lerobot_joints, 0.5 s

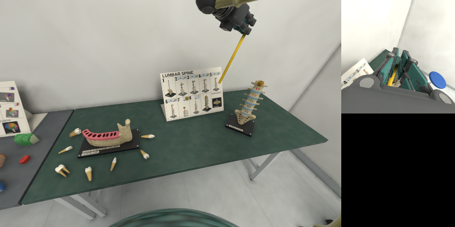R joints 157 35 42 109 -105 -105 108, 705 -365 519, 39 -84 -37, -91 -42 0, 10. Torso joints 503. Base. Head -6 40. Camera 135 -8 580, 76 -8 -65, -10 -99 0
{"j1.pos": 157.1, "j2.pos": 34.8, "j3.pos": 42.4, "j4.pos": 109.0, "j5.pos": -105.5, "j6.pos": -105.3, "j7.pos": 108.3, "grip.pos": 9, "t1.pos": 502.5, "forward.pos": 0.0, "left.pos": 0.0, "turn_left.pos": 0.0, "pan.pos": -5.7, "tilt.pos": 40.2}

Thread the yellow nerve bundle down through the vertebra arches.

{"j1.pos": 165.2, "j2.pos": 42.6, "j3.pos": 31.9, "j4.pos": 117.0, "j5.pos": -128.3, "j6.pos": -104.0, "j7.pos": 103.3, "grip.pos": 0, "t1.pos": 503.4, "forward.pos": 0.1, "left.pos": 0.0, "turn_left.pos": 0.0, "pan.pos": -5.7, "tilt.pos": 40.2}
